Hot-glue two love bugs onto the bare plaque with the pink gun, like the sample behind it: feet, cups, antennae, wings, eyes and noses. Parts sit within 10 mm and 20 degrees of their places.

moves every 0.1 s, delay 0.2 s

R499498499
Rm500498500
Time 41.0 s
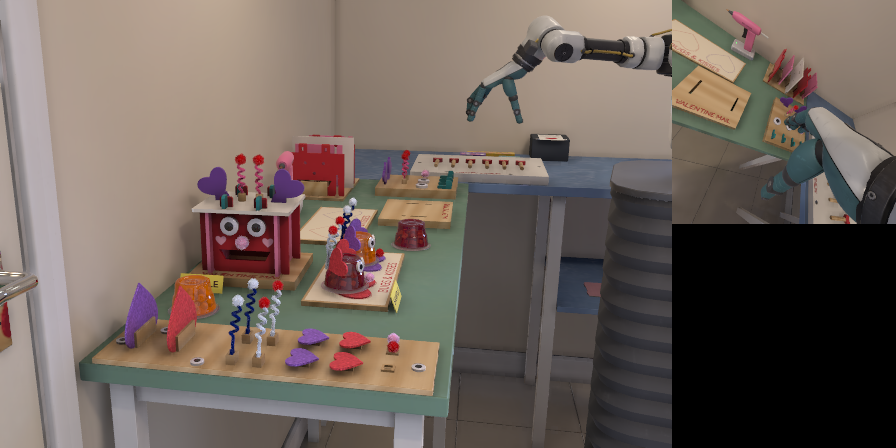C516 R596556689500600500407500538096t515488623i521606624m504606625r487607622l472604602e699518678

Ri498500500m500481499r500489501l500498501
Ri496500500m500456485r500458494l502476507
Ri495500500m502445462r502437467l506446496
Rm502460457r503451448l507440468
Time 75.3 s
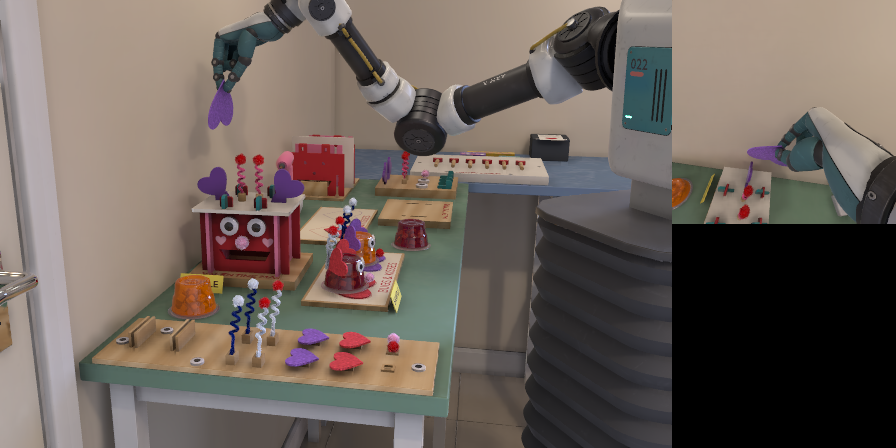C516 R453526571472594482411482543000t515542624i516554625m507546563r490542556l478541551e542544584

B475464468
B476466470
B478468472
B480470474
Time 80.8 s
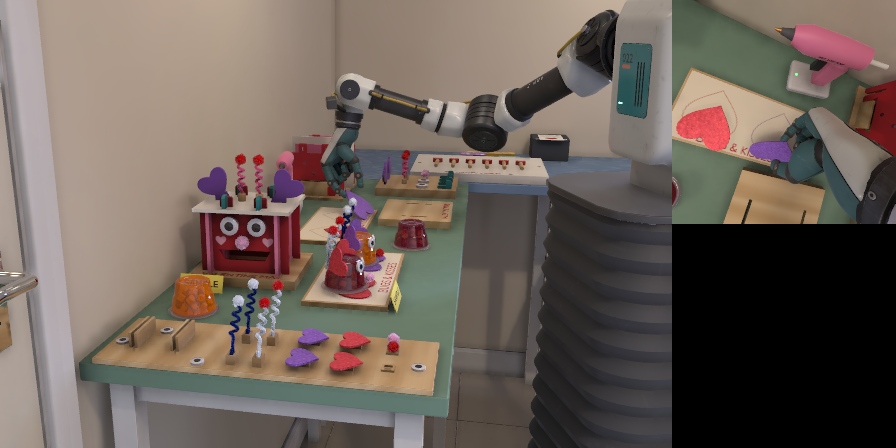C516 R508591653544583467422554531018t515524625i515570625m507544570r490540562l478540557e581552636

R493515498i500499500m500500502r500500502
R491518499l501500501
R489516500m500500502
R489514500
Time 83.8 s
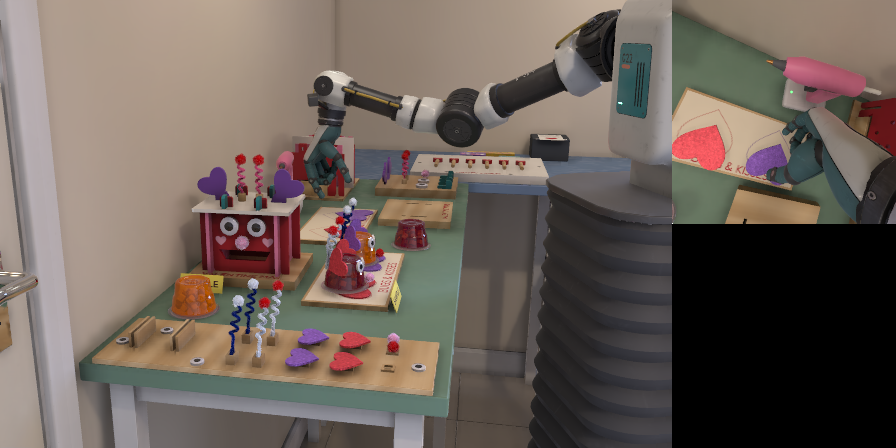C516 R498590654544583467422554531053t515504626i517590627m504555609r489543595l480537577e566548626

Rm500509499r501518498l498527493
Ri501503499r500508499l500511495
hold
Rm500501500
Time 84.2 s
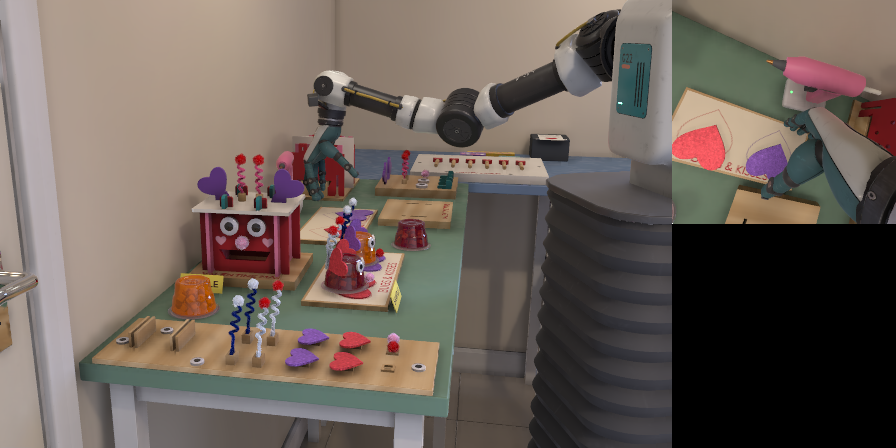C516 R498590654544583467422554531096t515488623i520602625m504605625r488605622l472600605e566548626

hold
R502498500501501501500t500509501i500493500m500492500r500493500l501496502
R503499505506504505500i500488500m500488500r500488500l501492504
R504501511511509510500t500508501i500495500m500488500r500489500
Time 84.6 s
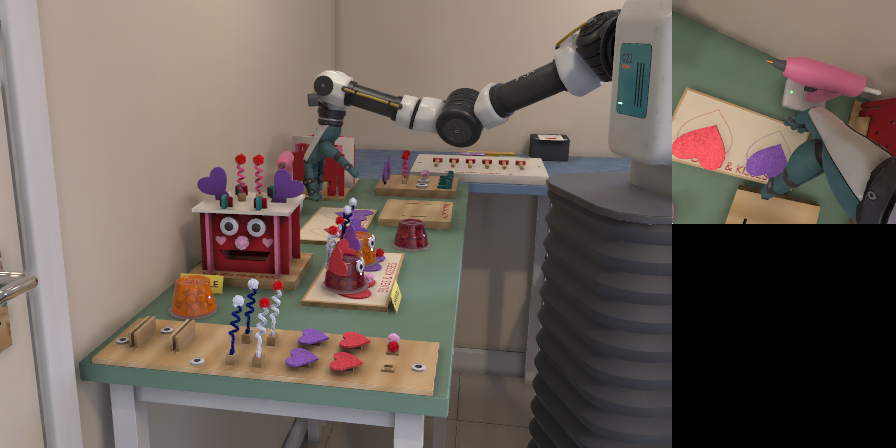C516 R498590654544583467422554531096t515488623i521604625m504606625r487607622l472604602e566548626

R506502516517514515500t500506500i500496500m500495500r500496500l500495503
R506503517520517519500t500506501i500496500m500499500r500497500l500497502
R506504518522518521500t500503500i500497500m500499500l500500501
R505505519523518521500t500509501i500496501m500496500l500499501
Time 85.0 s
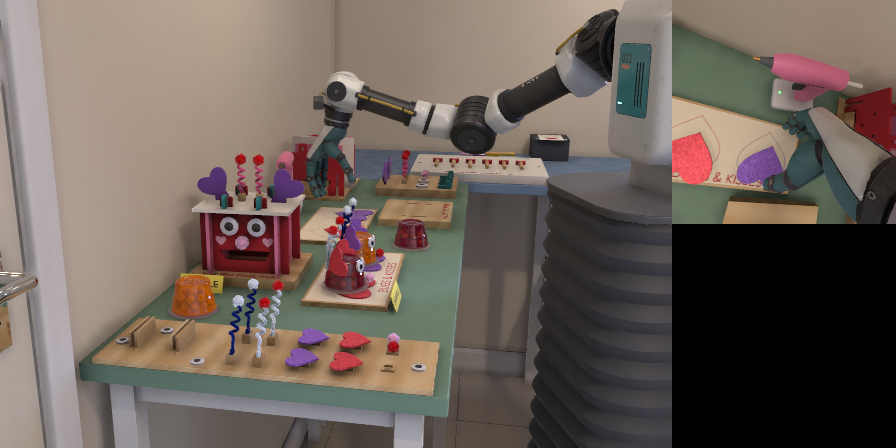C516 R498591658532591474420541545081t515498624i521595625m504594625r487595622l472597606e577553632

R504505518522518521500t500499500i500501500m500499500
R503506516521517519500
R503507512516513515500t500496499
R502509508511509510500
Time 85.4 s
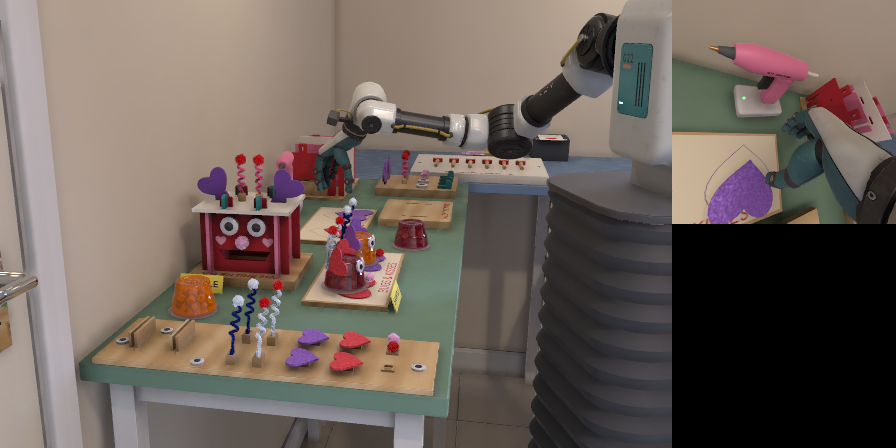C516 R499594666502600499428502569071t515505625i521590626m504591625r487593622l472594607e596558640

R502514505506505505500
R501519502
R501517500
R500510499
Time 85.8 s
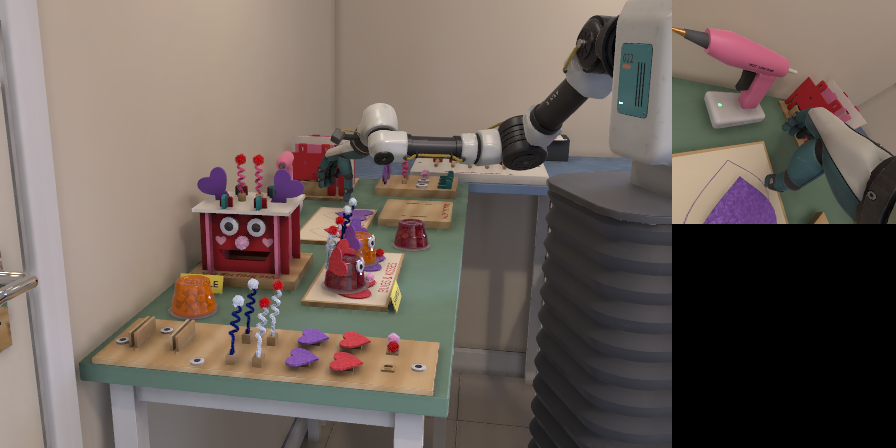C516 R499597671487598516439480577076t515501624i521592625m504592625r487593622l472594607e601563637

R500503499
hold
R501501499
hold
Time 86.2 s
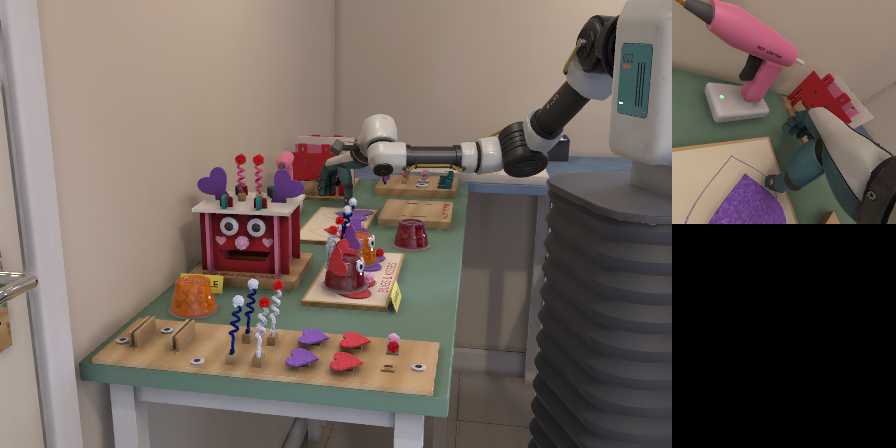C516 R499602671487598516440479577076t515501624i521592625m504592625r487593622l472594607e601566634

hold
R501500498
R500499496t501500501
R499499492
R498499489
R498499488
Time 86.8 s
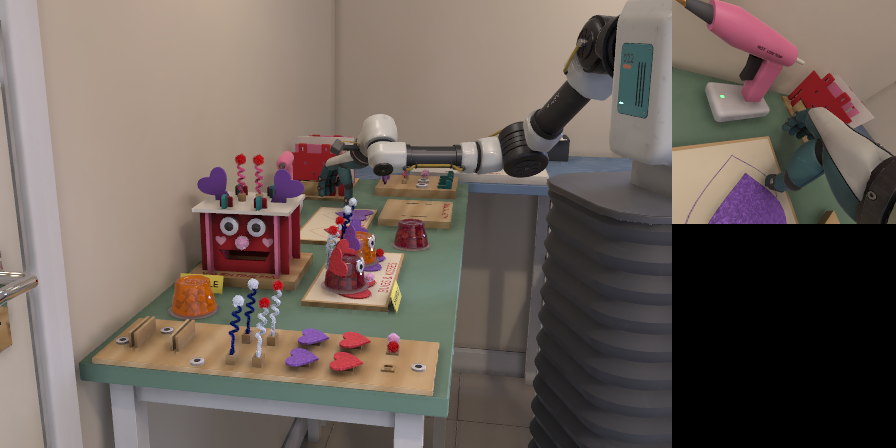C516 R499602671488598516439480577075t514502624i521592625m504592625r487593622l472594607e601566634

R498500489
R499500492t502498499
R500498496
R501489500
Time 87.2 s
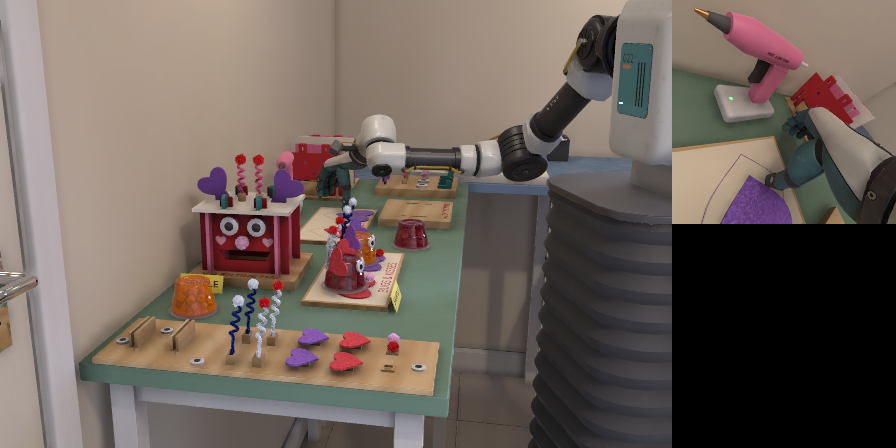C516 R498602667488598516440479577075t514503625i521592625m504592625r487593622l472594607e600568632

R501478502t501498500
R502470503t499500500
R502471502
R502480501t499501500
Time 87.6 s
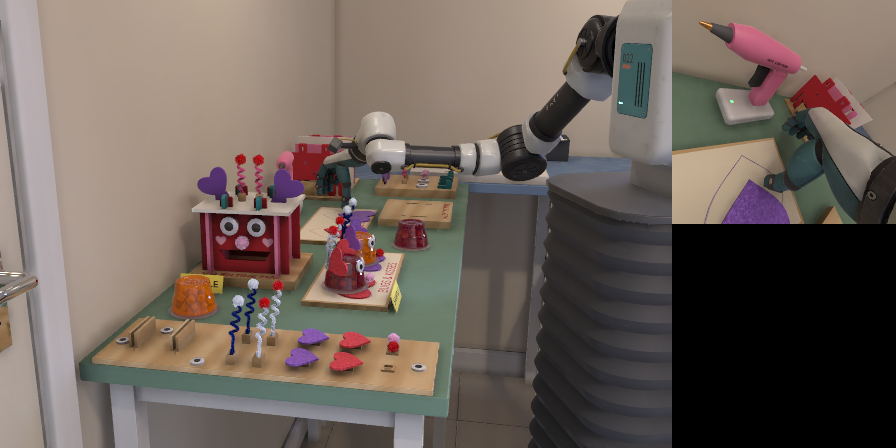C516 R498599667488598516440479577077t516500624i521592625m504592625r487593622l472594607e600567633

hold
hold
hold
R500498499
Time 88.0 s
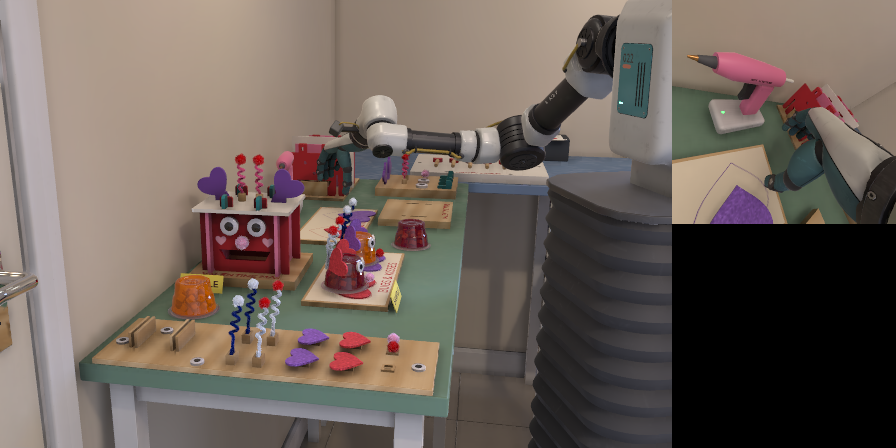C516 R498591668487598516440479577077t515501624i521592625m504592625r487593622l472594607e600563637

R501498496500499500500
R503500485500494500500
R507502471500488500500
R511503454500480501500
R513504441500475501500
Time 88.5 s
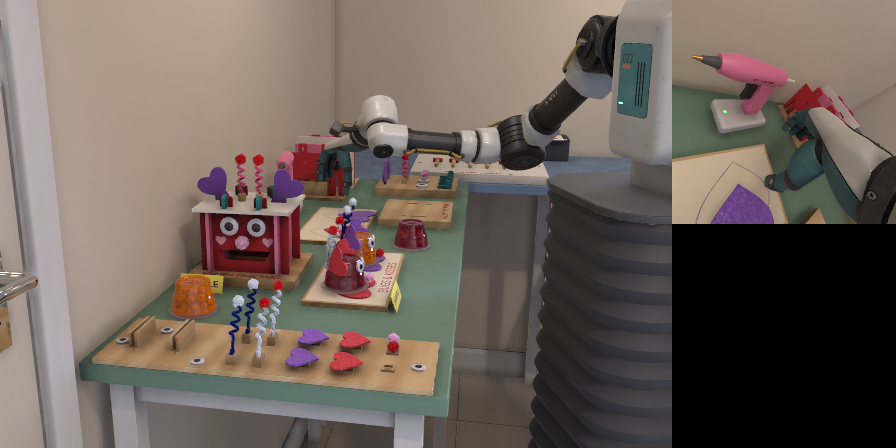C516 R499592665487598516436480574077t515501624i521592625m504592625r487593622l472594607e603562638

R514505437500473500500
R513505440500475500500
R510506453499480500500
R506508468499486500500
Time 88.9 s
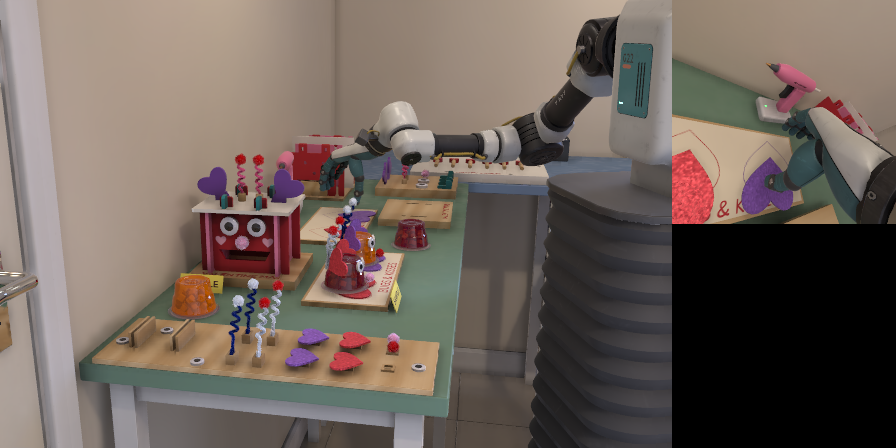C516 R503594647482598512419479555076t515501624i521592625m504592625r487593622l472594607e611561641

R503514483
R501519493
R500517498
R500510499
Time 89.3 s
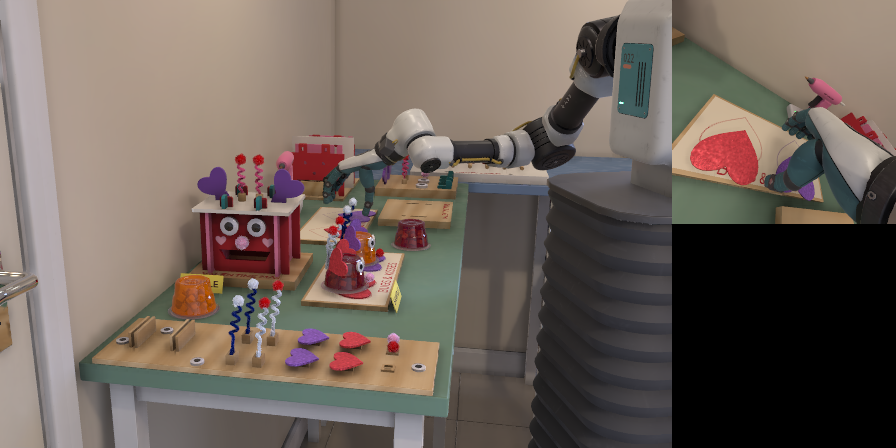C516 R506597633480598508410479537076t515501624i521592625m504592625r487593622l472594607e616564640

R500504499
hold
hold
R499500500
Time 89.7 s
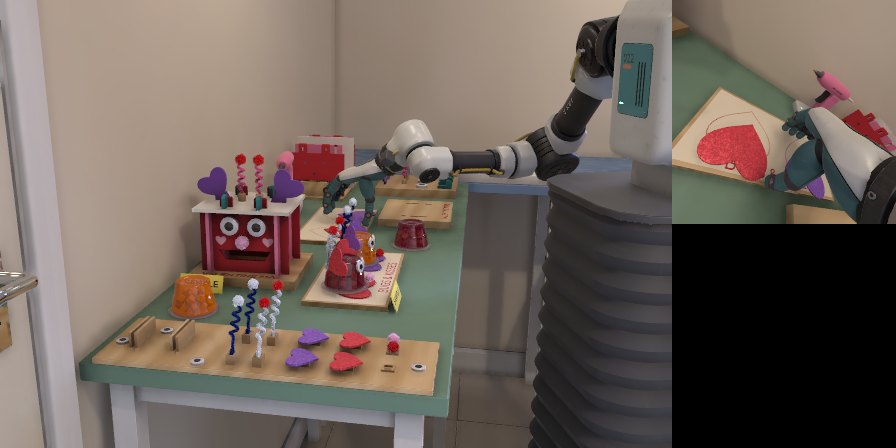C516 R506602633480598508409479537076t515501624i521592625m504592625r487593622l472594607e617568636

R497499500
R493499500
R490499499
R489499498
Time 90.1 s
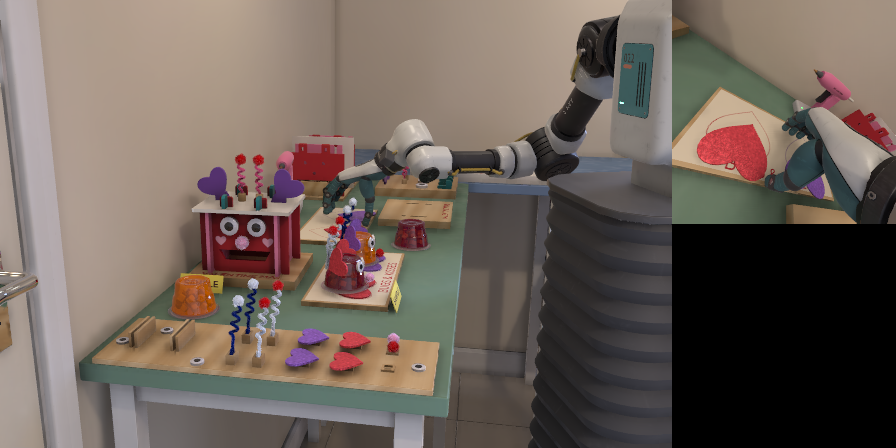C516 R505602633481598508409479537077t515500624i521592625m504592625r487593622l472594607e616568636

R490499497
hold
R498497499t501502501
R501488500
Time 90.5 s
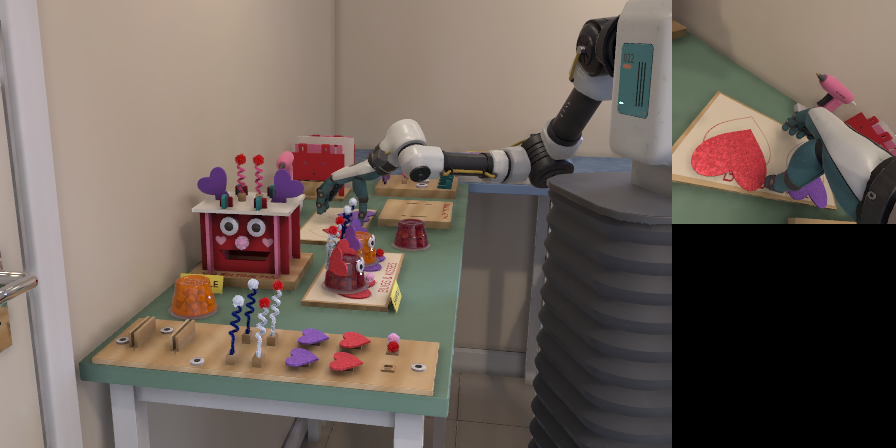C516 R502602633481598508409479537077t514500624i521592625m504592625r487593622l472594607e613572632

R502478500
R503471499t500500499
R503472499t500499499
R503481498
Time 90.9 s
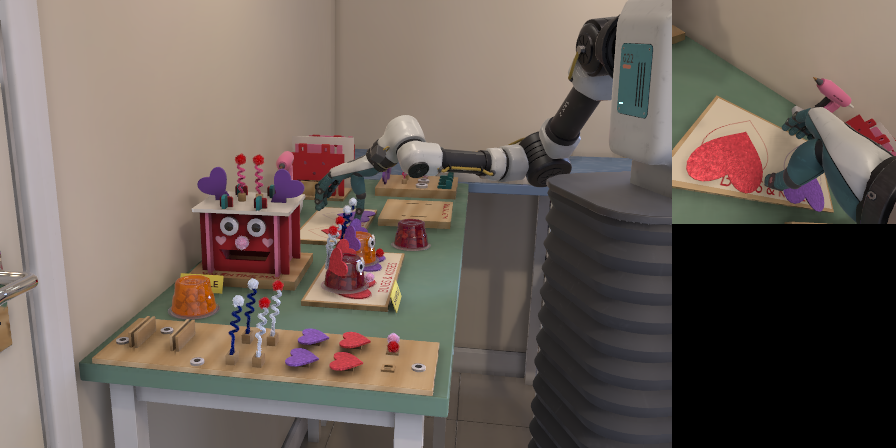C516 R501599633481598508410479537075t515502625i521592625m504592625r487593622l472594607e612570634

hold
hold
hold
hold
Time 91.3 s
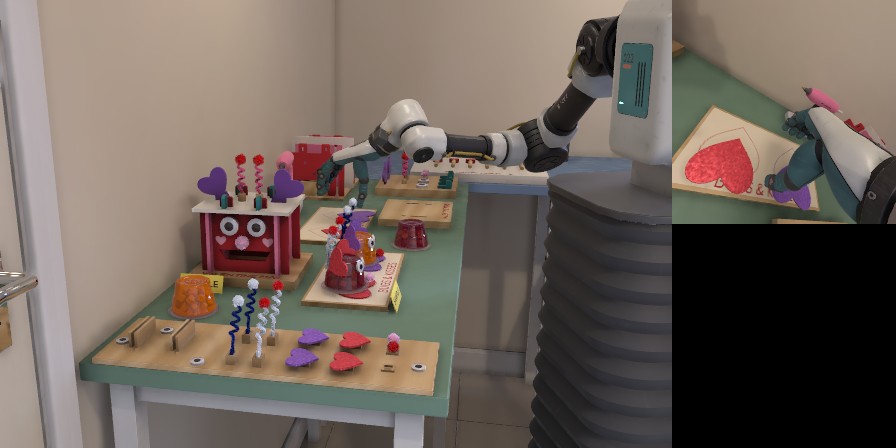C516 R502592633480598508410479537076t515501624i521592625m504592625r487593622l472594607e612564639

hold
R499498500
R498498500
hold
R499499499
hold
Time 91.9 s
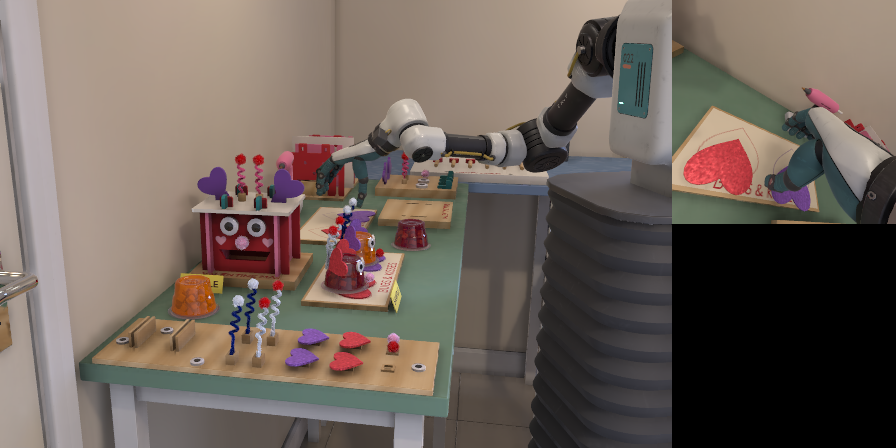C516 R502591633480598508410479537076t515501624i521592625m504592625r487593622l472594607e611564639

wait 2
Rt500499500i500502500r500499500
Rt500495500i501506500m501504500r500484497l501494502
Rt500490500i502509500m502509501r501462484l503473502
Rt500489499i502508500m502512500r502452460l507448483
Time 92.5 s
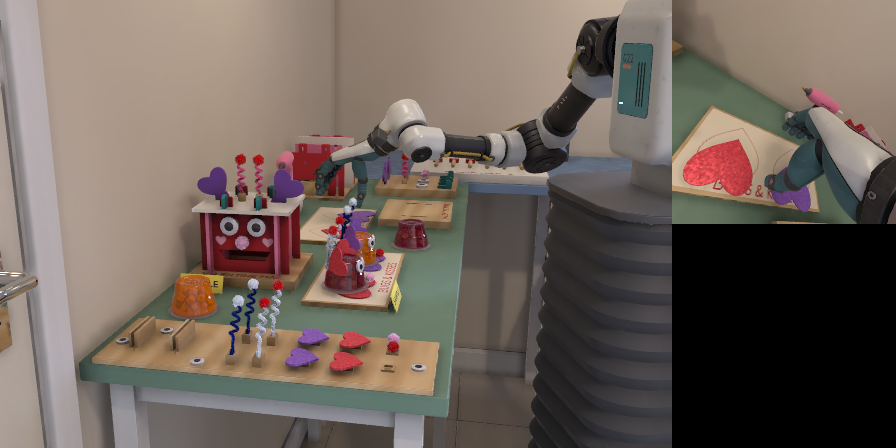C516 R502592633480598508410479537078t515501624i521594625m504593625r487592622l472594607e611564638

Rt500492499i502506499m502509500r502467450l506454459
Ri501504499l503478455
Rm500502500l500497473
Rr500500496
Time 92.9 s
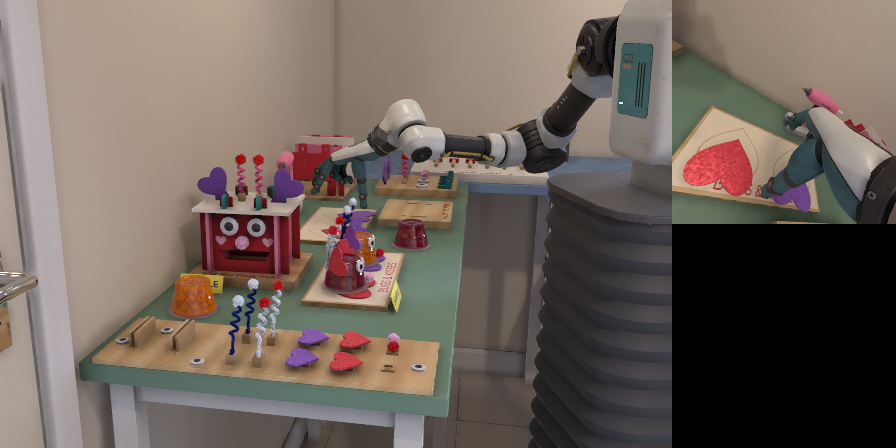C516 R502592633480598508410479537096t515488623i523603625m506605626r490540575l479538579e611564638

R500497500t500504501i500495501m500496500l501500495
R495486504499499499500t500516501i500488501m500488500
R489472509498499498500i500487501
R480457518498499497500t500512500i500490500m500489500
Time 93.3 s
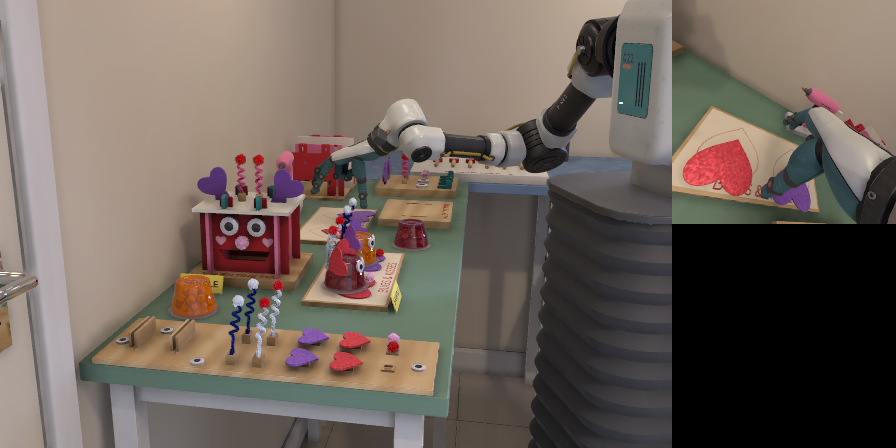C516 R502591633481598508409479537096t515491624i524602625m506603626r490540567l479539561e611564639

R474449525497498496500i500491500m500489500
R466450532497497496500t500505500i500497500m500495500
R461457537498495497500t500503500i500497500m500496500
R459471537498493496500t500507500i500500499r500500499
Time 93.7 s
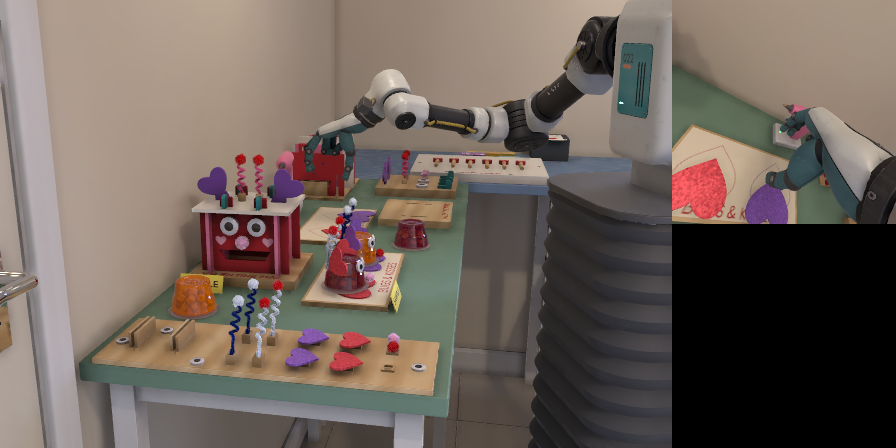C516 R494576641485599504408484536067t515506624i524587626m506588626r490540566l479539560e603554644

R462480535499492495500t500501500
R467486531500490494500i500499500
R474488529501488493500
R480489528501487493500
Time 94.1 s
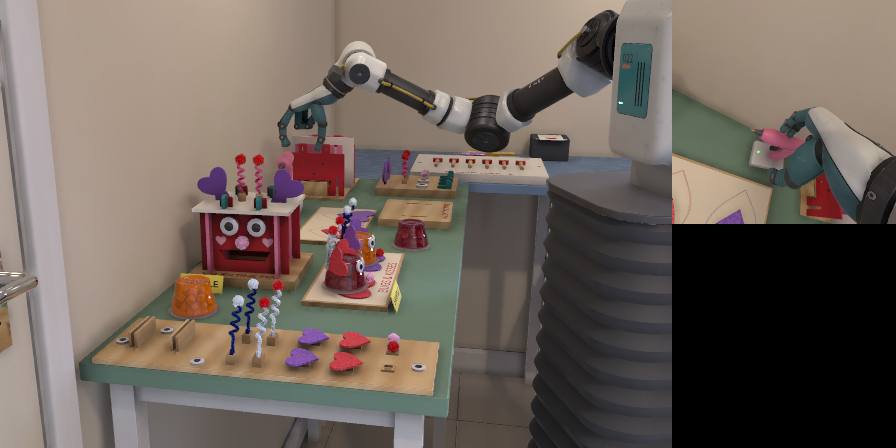C516 R479565655491600500404491528061t515510624i524586625m506586626r490540566l479539560e583552636

R485491522501486494500
R488493513502486496500
R493495505502489498500
hold
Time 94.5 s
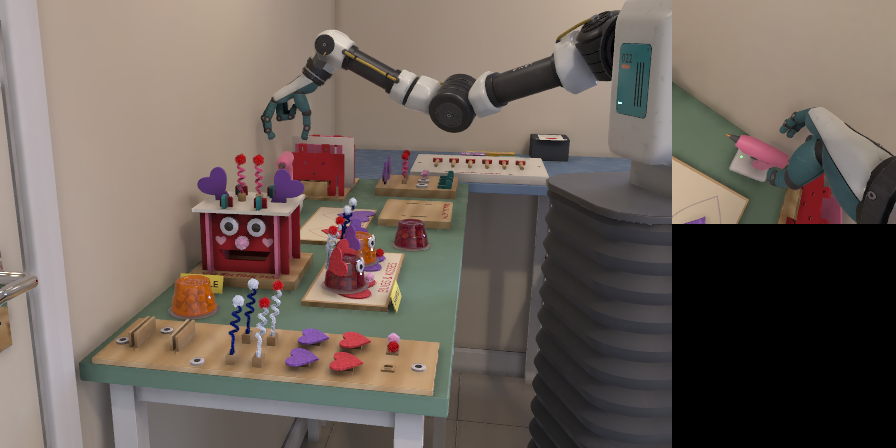C516 R471562665500600499400500508062t515509624i523585626m506586626r490540566l479539559e560537625

hold
hold
hold
hold
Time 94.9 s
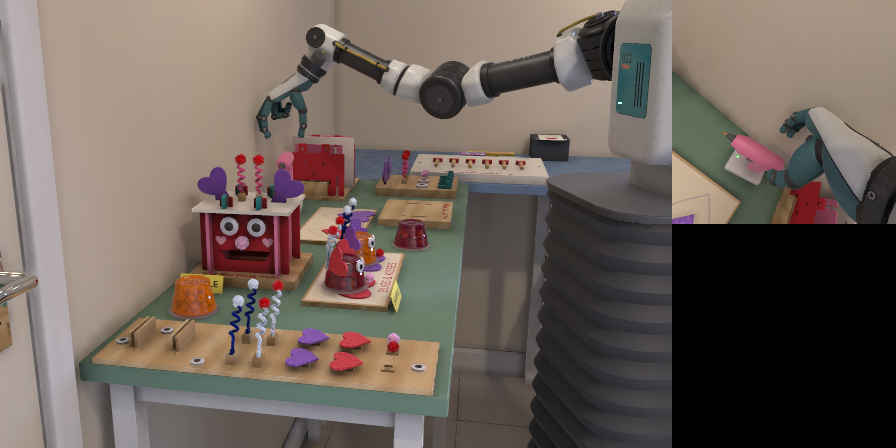C516 R470561666501600500400501503062t515509624i523585626m506586626r490540566l479539559e558533624

R503498498
R504498498
R504498498
hold
hold
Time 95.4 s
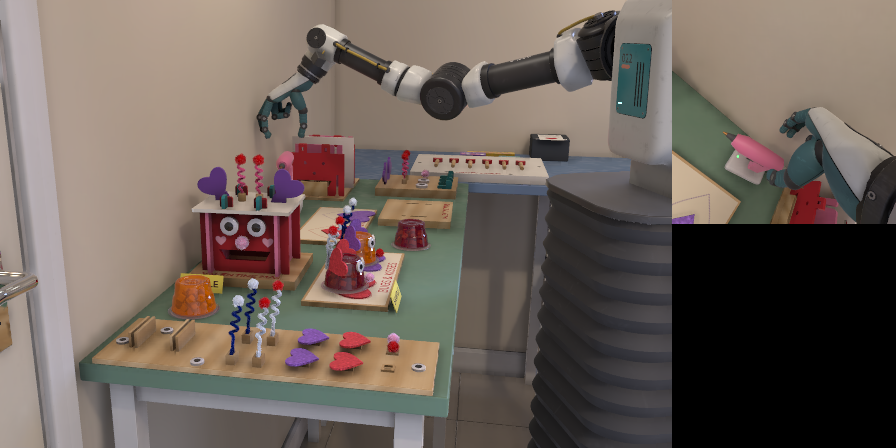C516 R470562666501600500400501503062t515509624i523585626m506586626r490540566l479539559e559534624

R502510499500500501500
R502523499
R502533499
R502532500
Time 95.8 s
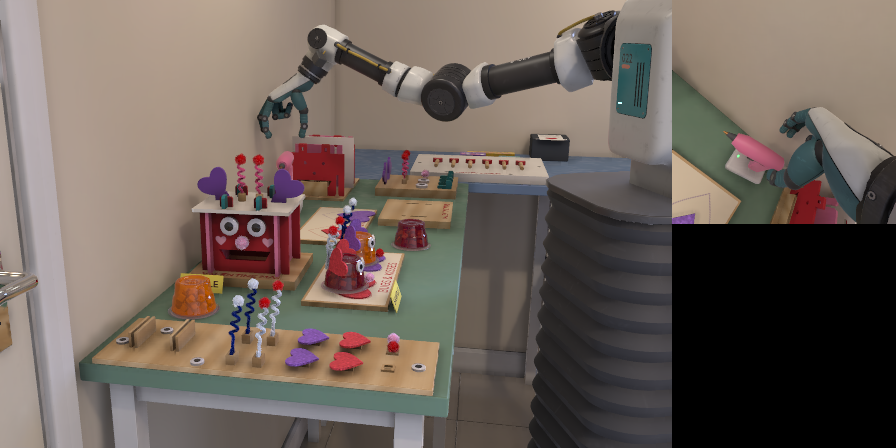C516 R470562665500600500400500503062t515509624i523585626m506586626r490540566l479539559e559535625

R502526499
R502518498
R502508498
hold
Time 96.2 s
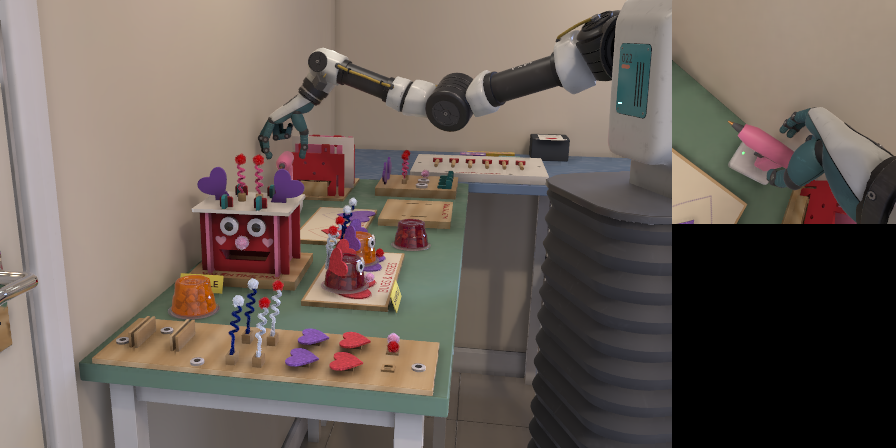C516 R470576666500600500400500503062t515509624i523585626m506586626r490540566l479539559e562540625

hold
hold
Rt500505500i500495500m500495500
hold
Rt500505500i500496500m500495500
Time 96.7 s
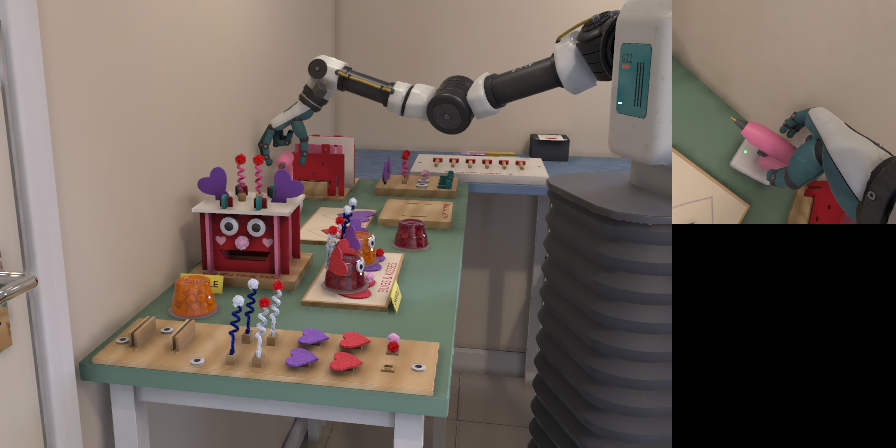C516 R470578666500600500400500503060t515510624i523584626m506585626r490540566l479539559e562541625

Rt500504500i500495500m500494500
Rt500504500i500495500m500494500
Rt500504500i500495500m500494500
Rt500504500i500495500m500494500
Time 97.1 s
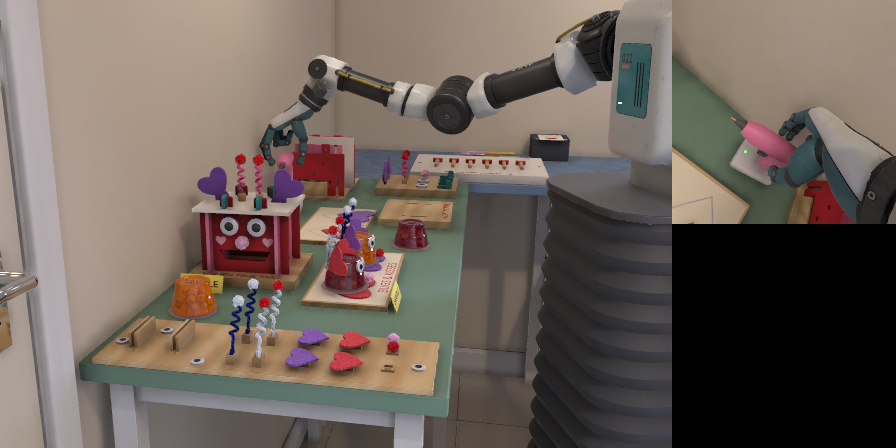C516 R470578666500600500400500503048t515515624i523578626m506578626r490540566l479539559e562541625

Rt500504500i500495500m500494500
Rt500504500i500494500m500494500
Rt500504500i500494500m500494500
Rt500504500i500494500m500499499
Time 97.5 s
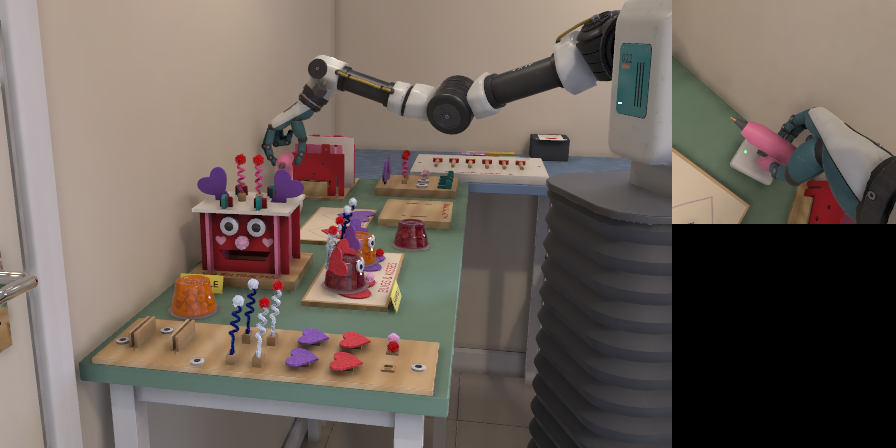C516 R470578666500600500400500503036t515520624i523572626m506571626r490540566l479539559e562541625

Rt500501500i500497500
Rt500509498i500496499m500494498l500500499
Rt501519495i499491497m500489497r500500497l500500498
Rt502526493i498487496m500487496l501500497
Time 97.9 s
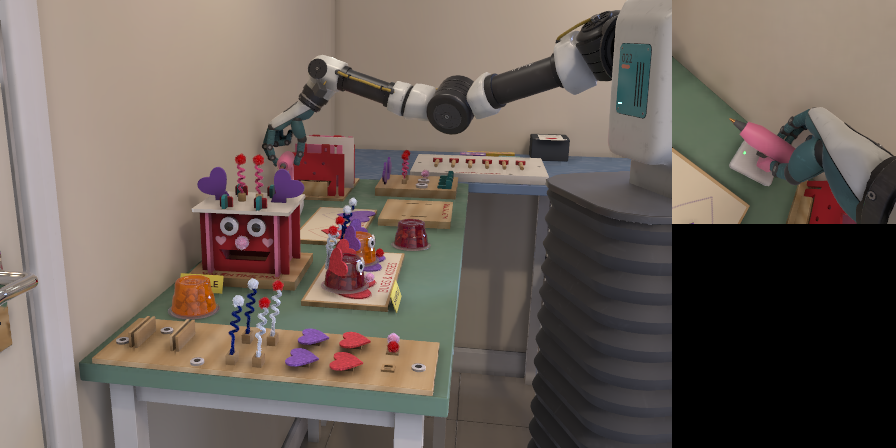C516 R470578666500600500400500503032t515521625i524568626m506569625r490540566l479539559e562541625

Rr500500497
Rt502526492i498487496m499487495r500500497l501501497
hold
Ri499487496r500500497l500500498
Rr500501497l500500498
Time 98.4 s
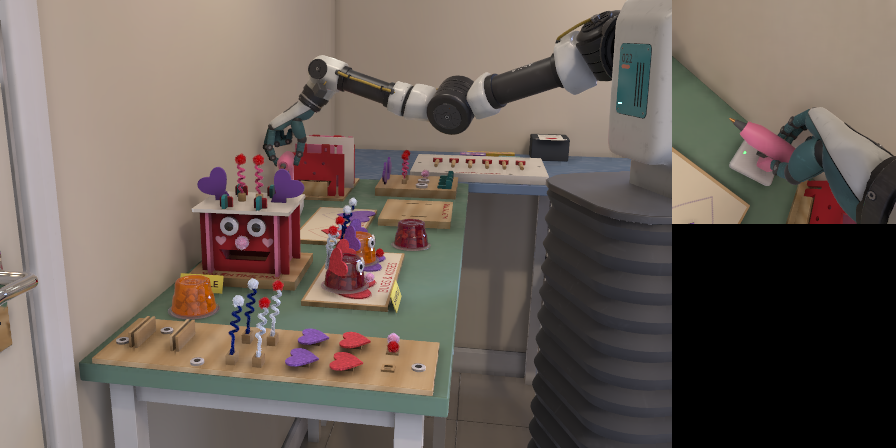C516 R470578666500600500400500503028t515523624i523567625m507566625r490540562l479539556e562541625

hold
Rr500501498l500501498
hold
hold
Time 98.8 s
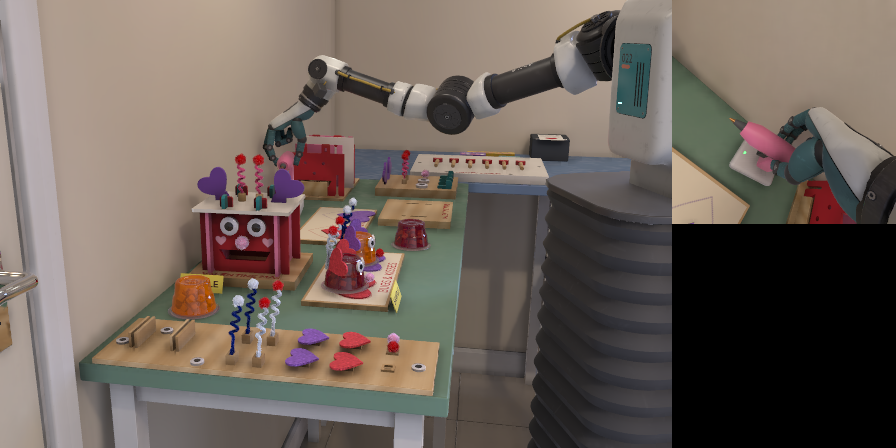C516 R470578666500600500400500503028t515524624i524567625m506566625r490541558l479540553e562541625

R502496498r500501499l500501499
hold
hold
Rr499501499
hold
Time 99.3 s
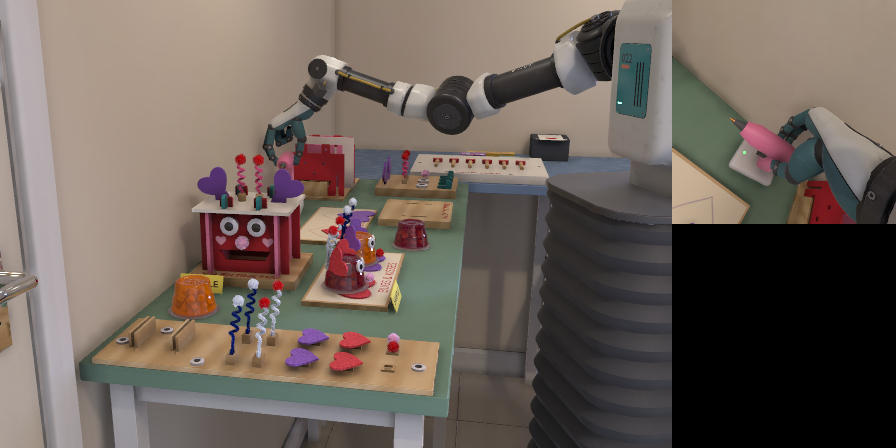C516 R470578666500600500400500503028t515524624i524567625m506566625r490542556l478541551e562541625

R502495499
R502488499
R503480498500502500500
R507478497499506499500
R512481495498511498500
R520483492497519497500
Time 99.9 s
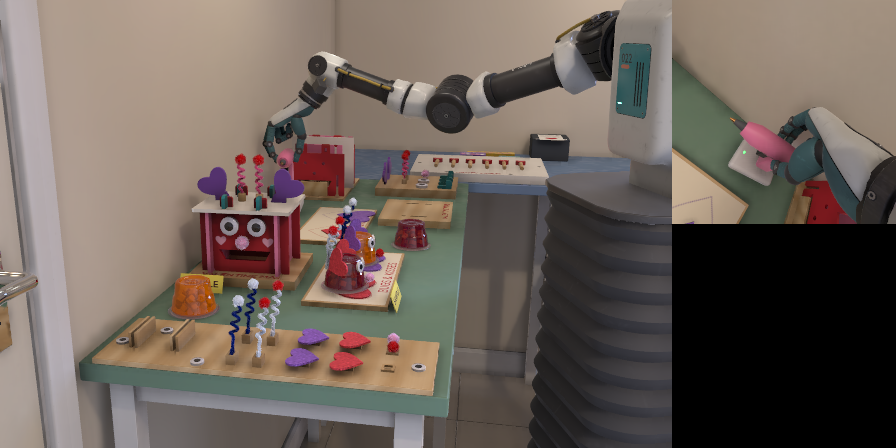C516 R470575666500600500400500504028t515524624i524567625m506566625r490542556l478541551e562540625

R526482487497526496500
R528481482497530496500
R526482480498529497500
R520487483499523498500
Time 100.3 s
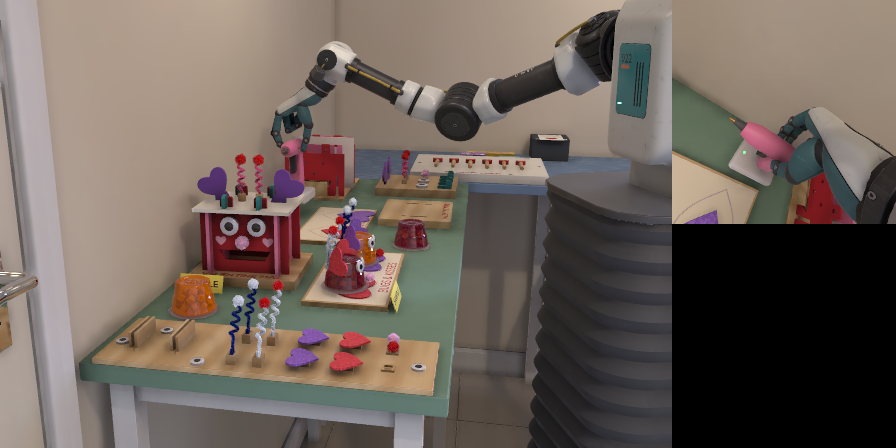C516 R476569663503600497403504525028t515524624i524567625m506566625r490542556l478541551e568546628

R514492488499516498500
R508496494
R504497497500503499500
hold
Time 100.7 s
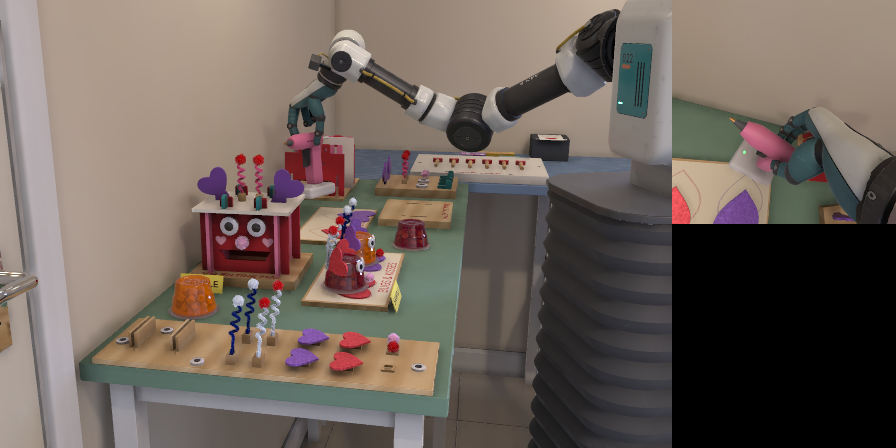C516 R484564657505600493417508555028t515524624i524567625m506566625r490542556l478541551e572551629

R502497499500500500500
hold
hold
hold
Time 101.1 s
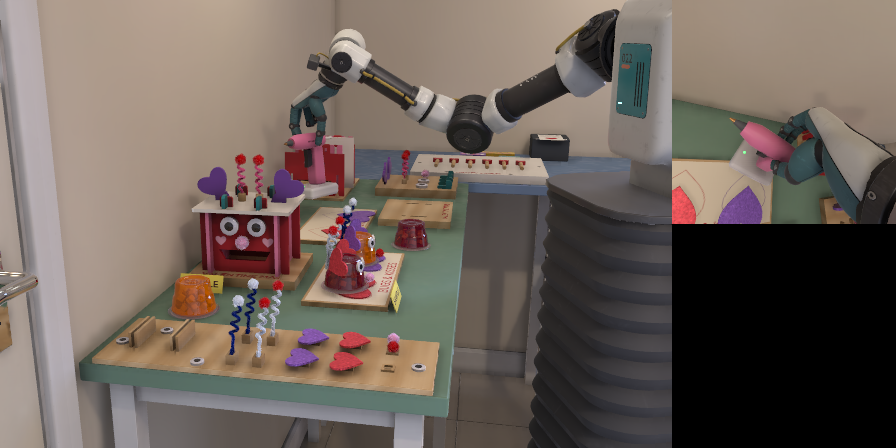C516 R485564656505600493418508556028t515524624i524567625m506566625r490542556l478541551e572551629

R501497499t503525492
hold
R500497499
hold
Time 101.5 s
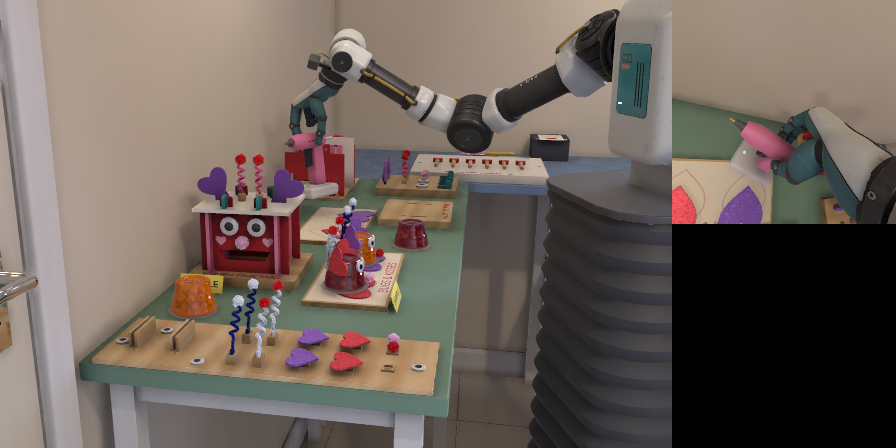C516 R485564657505600493418508556028t515524624i524567625m506566625r490542556l478541551e572551629

hold
hold
R502498499 B500501499
B499505491
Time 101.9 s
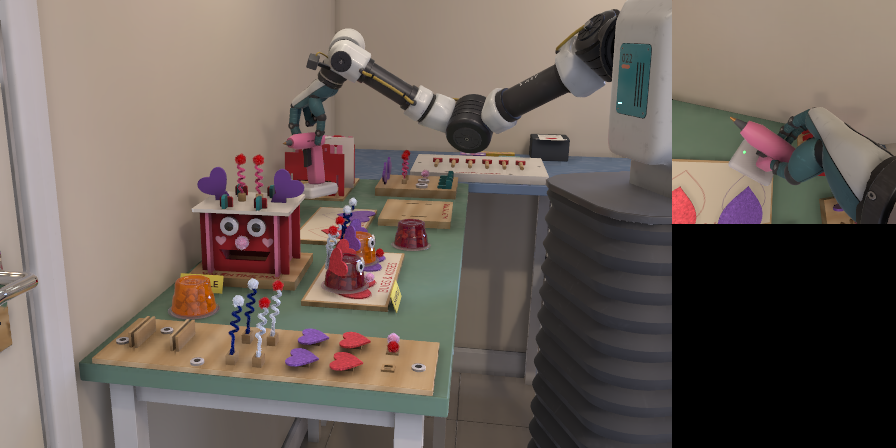C516 R484564657505600493418508556028t516524624i524567625m506566625r490542556l478541551e572551629

B496513475
B494522458
B492531443
B491536433
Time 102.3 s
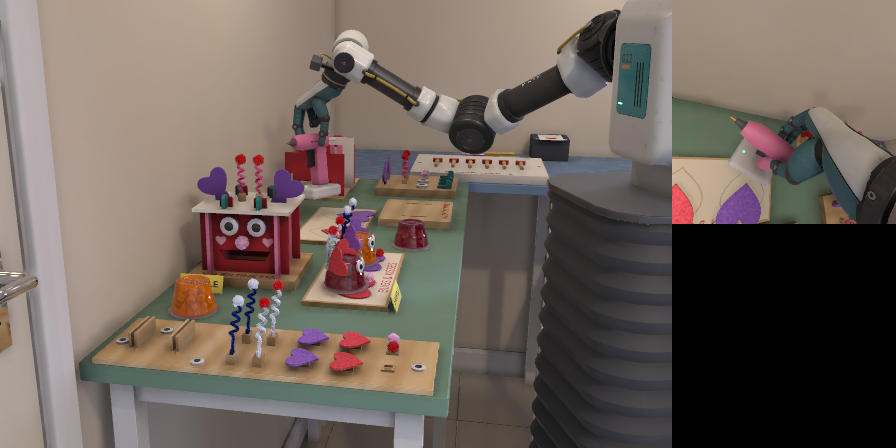C516 R488565659505600493419508559028t516524624i524567625m506566625r490542556l478541551e576551628

B490539429
B491537432
B491533439
B493526451
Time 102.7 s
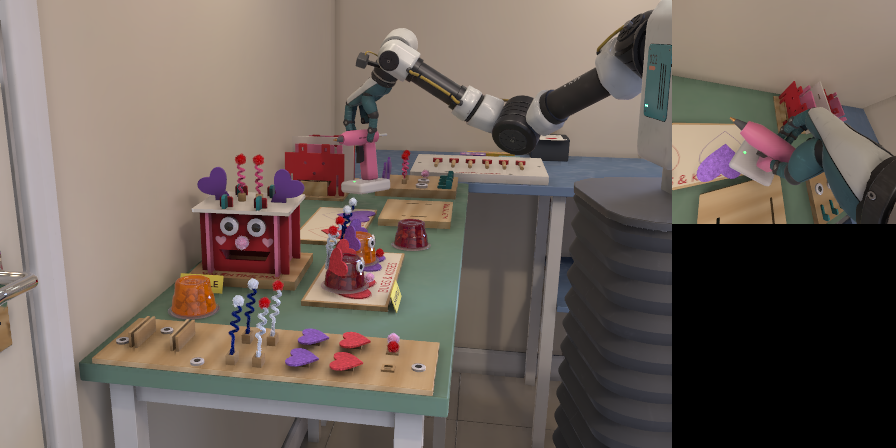C516 R519564669503600493431508572028t516524624i524567625m506566625r490542556l478541551e599551624

B495517467
B498507485
hold
R499499501
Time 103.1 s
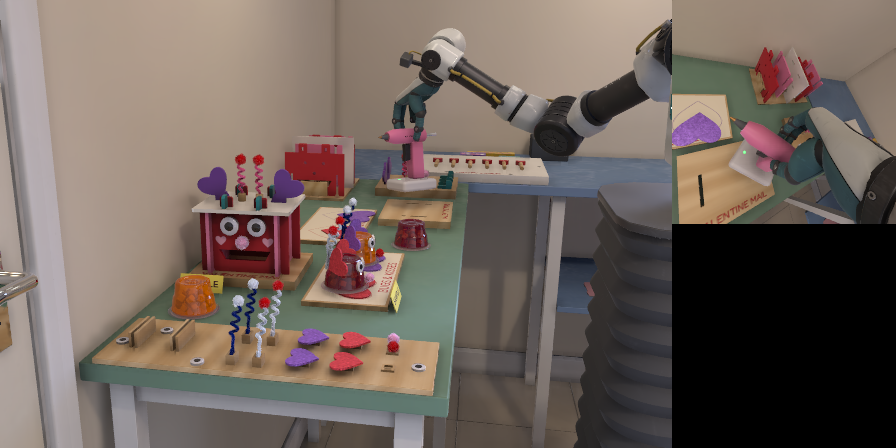C516 R545564673502600492442508581028t516524624i524567625m506566625r490542556l478541551e617551617

hold
hold
hold
hold
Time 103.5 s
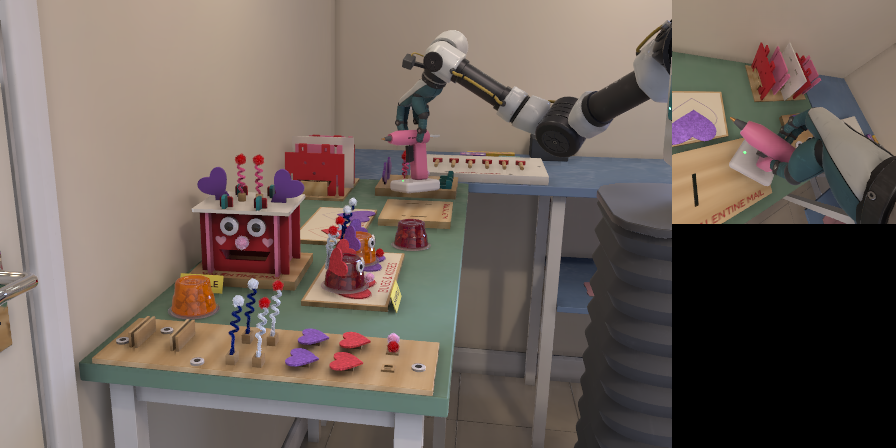C516 R545565675502600491443508581028t516524624i524567625m506566625r490542556l478541551e617551617

hold
hold
hold
hold
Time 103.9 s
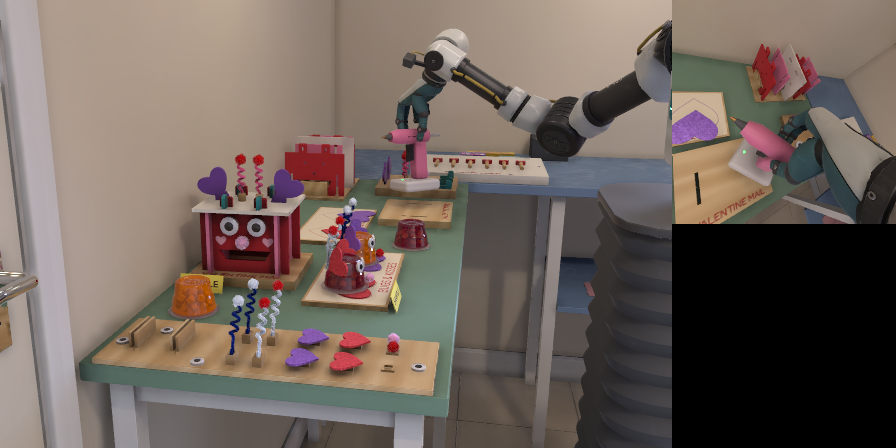C516 R545564674502600492442508581028t516524624i524567625m506566625r490542556l478541551e617551617

R504498492501506500500
R508500486502512500500
R511502480503517500500
R513502478504520500500
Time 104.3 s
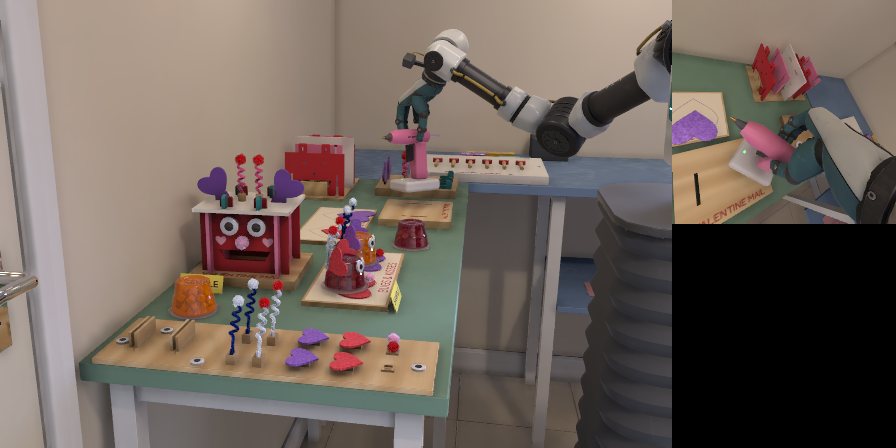C516 R546565673502600492446508584028t516524624i524567625m506566625r490542556l478541551e619553616

R514503476505523500500
R514504475505524500500
R511507480503519500500
R507509487502512500500
